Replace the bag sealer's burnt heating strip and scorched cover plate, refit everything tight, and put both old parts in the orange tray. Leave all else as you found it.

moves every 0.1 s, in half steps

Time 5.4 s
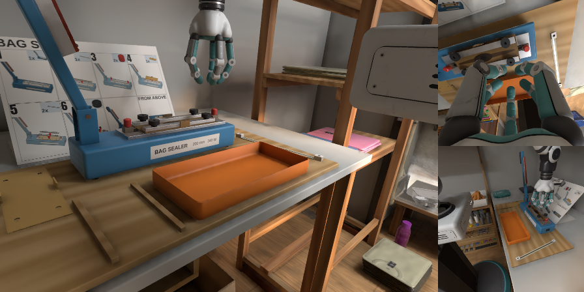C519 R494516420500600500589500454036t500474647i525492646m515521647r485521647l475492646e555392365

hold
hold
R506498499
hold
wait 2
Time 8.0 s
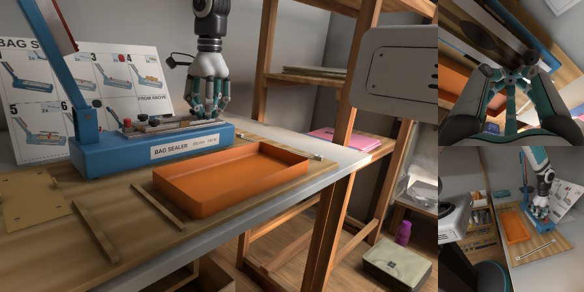C519 R494538419500600501586499551018t500481646i517495646m510513645r490513646l483495646e546401372

R504496499498394500500t500512493i482504489m491488491r510486490l517505490
R504496499500394500500t500512493m490488491
R503496497500392500500
R505496497500392500500m490489491l517504490
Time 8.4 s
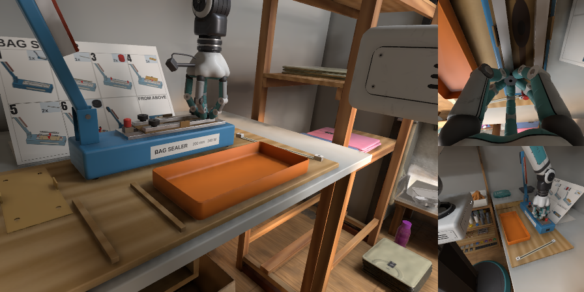C519 R494538420500600501525499597018t500482646i517496646m510513645r490513646l483495646e547401372

R505496497498394500500i482503489
R505496497498394500500
R506496499500392500500
R506496499500392500500
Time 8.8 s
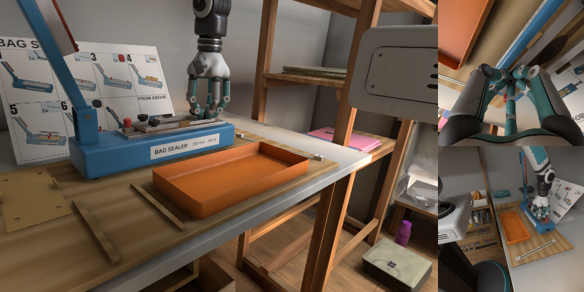C519 R494538420499600500449499586018t500482645i517496646m510513645r490513646l484495646e547401372

R506496499500392498500
R508496498500394498500
R508496498500394500500
R508496498498394500500i481502489r511486489l517502490
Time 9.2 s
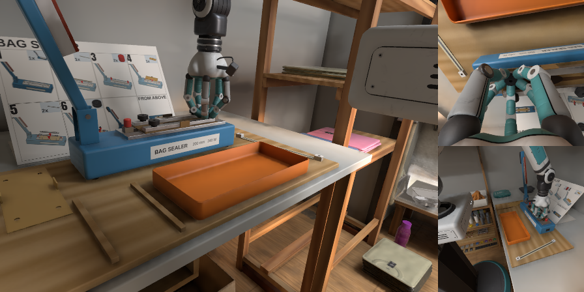C519 R494538419499600500403499524018t500482645i517496645m510513645r490513646l483496646e547401372

R508496498500392500500
R506496499500392498500
R506496499500392498500
R506496501500394500500
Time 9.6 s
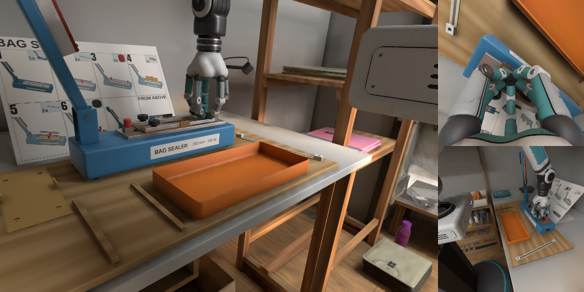C519 R494538419500600500415500448018t500482645i517496645m509513645r490513646l483495646e546402372

R508496500500394500500
R506496501500394500500i482501489m491489492
R506496501500392500500
R506496501500392500500
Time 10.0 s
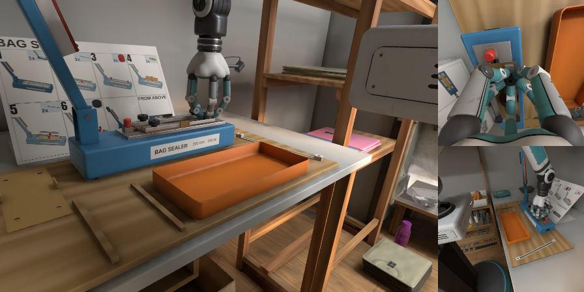C519 R494538419500600500477500403018t500482645i516496645m509513645r490513646l483495646e547401372

R506496501500394500500t500510495i484502491m492490493r511488491l517502490
R504496501500394500500t500505498i492500496m497495497r505494496l508501496
R504496501500394500500t500500499i500501500m500501500r500501500l500501500
R504496501500420500500t500500499i501500500l499500500
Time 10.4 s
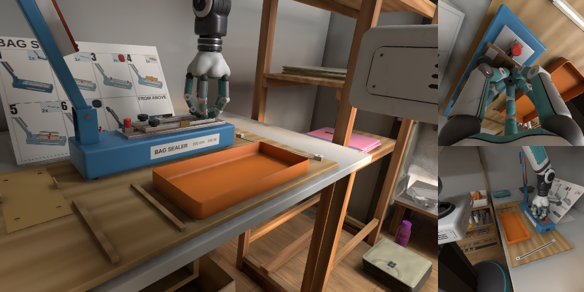C519 R494538419500600500550500414020t500481646i517496646m509514645r488514646l481494646e547401372

R504496501500462500500t500500499m501501500r500501500
R504496501500518500500t500500499i501499500
R504498499500570500500t500499500i501499500m502501500r500501500l499500500
R502498500500598500500t500495500i505498500m503504500r497505499l496498499
